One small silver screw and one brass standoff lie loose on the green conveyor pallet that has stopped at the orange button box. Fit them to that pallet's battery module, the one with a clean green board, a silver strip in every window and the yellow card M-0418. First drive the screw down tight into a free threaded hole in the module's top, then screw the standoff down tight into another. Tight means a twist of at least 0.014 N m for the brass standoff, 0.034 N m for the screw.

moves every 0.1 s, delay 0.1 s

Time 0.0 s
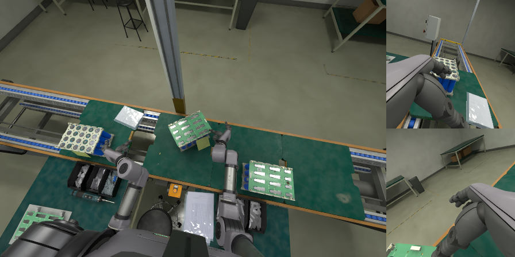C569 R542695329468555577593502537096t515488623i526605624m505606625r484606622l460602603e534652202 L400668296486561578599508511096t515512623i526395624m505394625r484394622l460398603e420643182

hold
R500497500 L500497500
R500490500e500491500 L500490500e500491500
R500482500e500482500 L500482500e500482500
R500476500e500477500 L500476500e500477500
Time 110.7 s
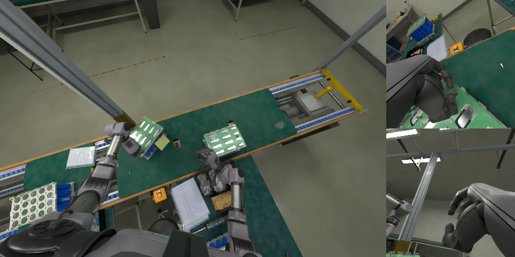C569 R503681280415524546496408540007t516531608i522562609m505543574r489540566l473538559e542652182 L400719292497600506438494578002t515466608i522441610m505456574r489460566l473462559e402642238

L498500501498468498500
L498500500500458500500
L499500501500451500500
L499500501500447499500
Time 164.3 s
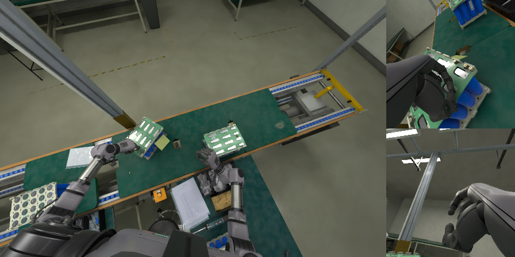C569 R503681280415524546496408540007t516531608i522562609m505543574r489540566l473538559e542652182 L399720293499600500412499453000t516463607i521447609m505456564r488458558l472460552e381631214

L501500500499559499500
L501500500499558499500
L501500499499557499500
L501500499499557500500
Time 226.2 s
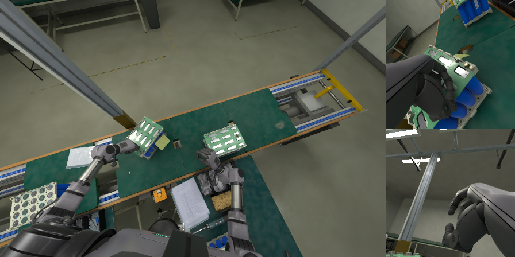C569 R503681280415524546496408540007t516531608i522562609m505543574r489540566l473538559e542652182 L399721293500600500420500440000t516461607i521450606m505456571r489460563l473462557e381631211

Lt501490496i499506497m500500497r500500497l500500498
Lt502489495i500507496m500500497r500499498l500500498
Lt502488495i499508496m500500497r500499498l500499498
Lt502488494i499508495m500499498r500499498
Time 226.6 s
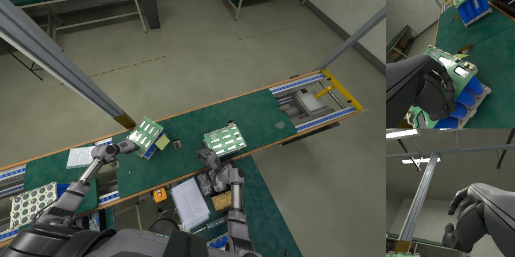C569 R503681280415524546496408540007t516531608i522562609m505543574r489540566l473538559e542652182 L399721293500600500420500440000t515460607i521450607m505456567r489459559l473462554e381631211

Lt502487493i499509494m500499498r500499498l500499498
Lt502486492i499510493
Lr500499499l500499499
Lm500500499r500499499l500499499
Lt503486493
Lt502490496i499506496m500501502r500501502l500501501
Lt501498499i500498500m500501507r500501505l500501504
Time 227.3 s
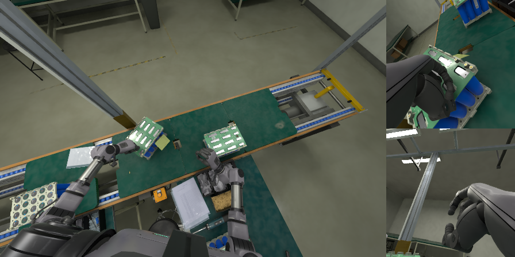C569 R503681280415524546496408540007t516531608i522562609m505543574r489540566l473538559e542652182 L399721293500600500420500440000t515460607i521451608m505455563r488457556l472460551e380631211

Lt501504501i501493502m500500508r500502509l501502508
Lt501505501i501492502m500500506r500502507
Lm500500505r500501505
Lt500503501
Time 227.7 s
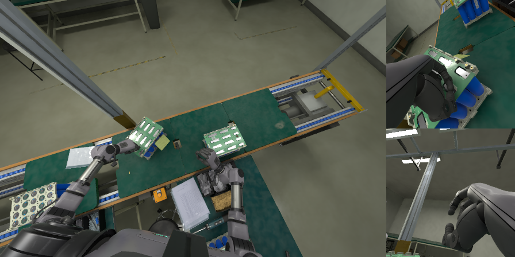C569 R503681280415524546496408540007t516531608i522562609m505543574r489540566l473538559e542652182 L399721293500600500420500440000t516463608i522445609m505456571r489460564l473462558e381631211

L500500499
L500499500500502500500
L500499500500515500500
L501499500500530500500
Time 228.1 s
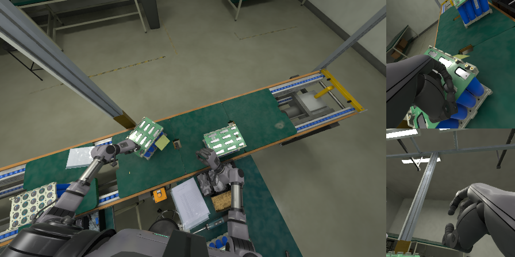C569 R503681280415524546496408540007t516531608i522562609m505543574r489540566l473538559e542652182 L399721293500600500420500441000t516465608i522443609m505456574r489460566l473462559e380631211

L501499500500538500500
L502500500500537500500t500499500
L501501500499524500500
L500501500499510500500
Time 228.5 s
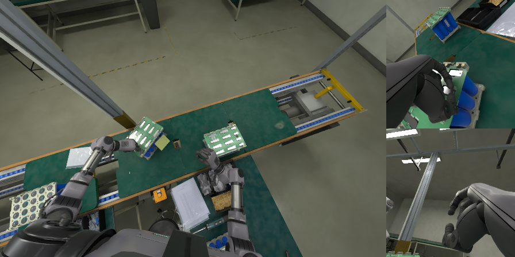C569 R503681280415524546496408540007t516531608i522562609m505543574r489540566l473538559e542652182 L399720293500600501402500482001t516466609i522443609m505456574r489460566l473462559e384633221

hold
hold
hold
L501501500
hold
